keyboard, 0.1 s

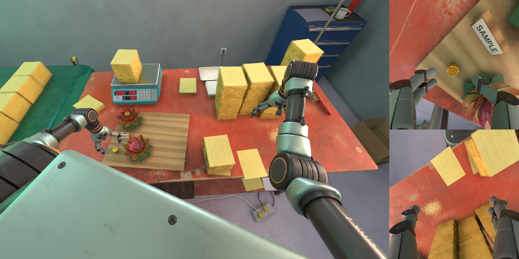R 331 544 413, 0 100 0, -92 0 38, 126, tips 0 -75 146, 12 74 147, -12 74 147. L -447 753 383, 9 99 -11, 76 0 65, 66, tips 0 42 146, 12 -41 147, -12 -41 147. Base. Camera 1607, 0 84 55, 100 0 0

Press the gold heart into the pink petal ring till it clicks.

L> f8 x21 thumb 0 -3 0 index 0 2 0 middle 0 2 0
